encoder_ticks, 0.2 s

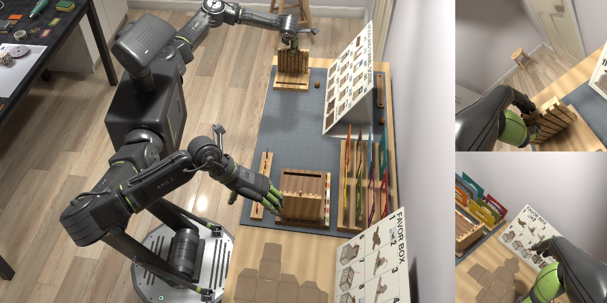R joints 15 114 13 122 104 -70 37, 373 -342 384, 0 0 -100, 100 0 0, 96, tips 15 -12 123, 21 106 124, 4 106 125, -13 107 122, -28 104 102. L joints 103 72 -118 76 59 -78 95, 465 632 139, 0 1 -100, -9 -100 -1, 14, tips 15 -32 124, 24 -60 126, 6 -60 125, -10 -42 56, -22 -42 52. Torso joints 463. Base. Camera 448 -1024 1332, -13 66 -74, 99 11 -7
2224,3343,2197,3435,3235,1250,2464,96,15,-12,123,21,106,124,4,106,125,-13,107,122,-28,104,102,3225,2869,709,2911,2722,1166,3132,14,15,-32,124,24,-60,126,6,-60,125,-10,-42,56,-22,-42,52,463,0,0,2048

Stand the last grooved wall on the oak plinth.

2225,3342,2196,3435,3235,1249,2464,96,15,-12,123,21,106,124,4,106,125,-13,107,122,-28,104,102,3257,2875,729,2928,2719,1120,3112,0,16,-44,121,23,-54,124,6,-55,123,-10,-43,56,-22,-41,51,463,0,0,2048
